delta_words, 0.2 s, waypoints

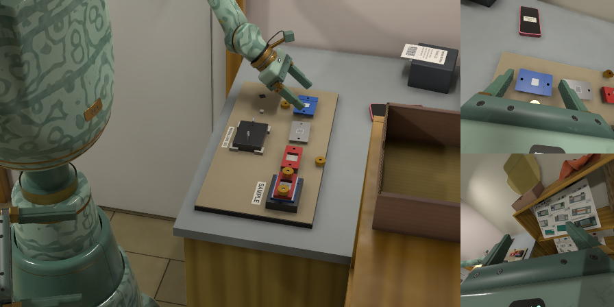R -205 687 660, 97 10 22, 17 37 -91, 110. L 189 1011 1537, 74 65 -20, -25 -1 -97, 91. Base. Camera 1071, 0 62 79, 100 -1 0

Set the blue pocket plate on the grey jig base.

R left 1 L right 0 tipnear 1 cw 1 B500500500
